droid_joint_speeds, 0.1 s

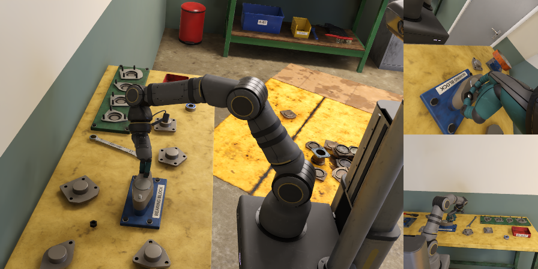R joints 19 32 -1 81 33 90 -129, 464 -52 67, 0 3 -100, -20 98 3, 5, tips 15 26 91, 15 51 92, 6 37 53. Torso joints 469. Base. Camera 355 809 836, -4 -81 -58, -99 -3 11

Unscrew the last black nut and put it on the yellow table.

[-0.26, 0.48, 0.26, -0.78, -0.97, 0.82, -1.25, 1.00, 0.000, 0.000, 0.000, 0.000, 0.000, 0.000, 0.000, 0.000, 0.000, 0.000, 0.000, 0.000, 0.00]
